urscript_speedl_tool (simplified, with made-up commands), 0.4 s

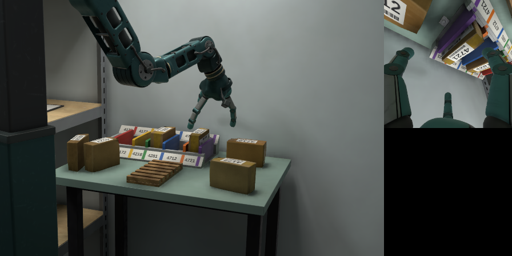R 60 312 1598, -16 88 45, -96 -24 12, 147, tips 0 -82 152, 71 41 152, -71 41 153. Base. Camera 455, 1 22 98, 100 -2 0

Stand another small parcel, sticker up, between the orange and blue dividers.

speedl(in_tool([-0.004, -0.136, -0.034, 0.27, -0.22, 0.59]), a=5)
rq_move(0)
set_thumb([0.000, 0.000, 0.000])
set_index([0.000, 0.000, 0.000])
set_middle([0.000, 0.000, 0.000])
set_base([0.000, 0.000, 0.000])
